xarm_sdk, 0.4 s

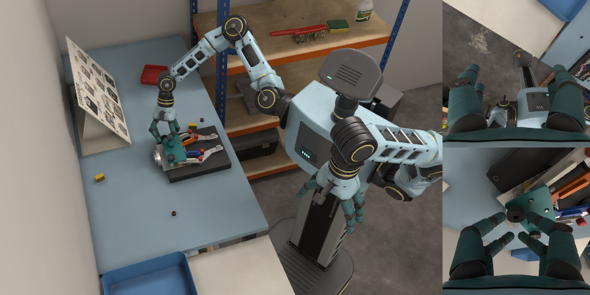R 288 -552 99, 36 22 -91, -52 85 0, 31, tips 18 -24 131, 19 23 131, -19 11 128, -19 -11 127. L 412 167 532, 0 0 -100, 0 -100 0, 112, tips 19 66 131, 19 -66 131, -19 -66 131, -19 66 131. Base. Camera 996 350 1375, -49 -43 -76, -67 74 2
right.set_servo_cartesian([288.4, -552.4, 98.9, -179.7, 25.0, -148.4])
right.set_gripper_position(235)
right.move_thumb(18.1, -23.9, 130.7)
right.move_index(18.6, 23.2, 131.1)
right.move_middle(-18.6, 10.5, 127.7)
right.move_ring(-18.6, -11.0, 127.5)
left.set_servo_cartesian([411.9, 166.8, 532.2, -180.0, 0.1, 0.1])
left.set_gripper_position(850)
left.move_thumb(18.6, 66.1, 131.0)
left.move_index(18.6, -66.1, 131.0)
left.move_middle(-18.6, -66.1, 131.0)
left.move_ring(-18.6, 66.1, 131.0)
base.move(0.0, 0.0, 0.0)

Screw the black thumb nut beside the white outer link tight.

right.set_servo_cartesian([275.8, -545.2, 98.5, -179.8, 24.9, -88.9])
right.set_gripper_position(259)
right.move_thumb(18.1, -24.9, 130.7)
right.move_index(18.6, 25.2, 131.1)
right.move_middle(-18.6, 23.5, 130.7)
right.move_ring(-18.6, -24.4, 130.6)
left.set_servo_cartesian([411.8, 166.0, 532.4, -180.0, 0.1, 0.1])
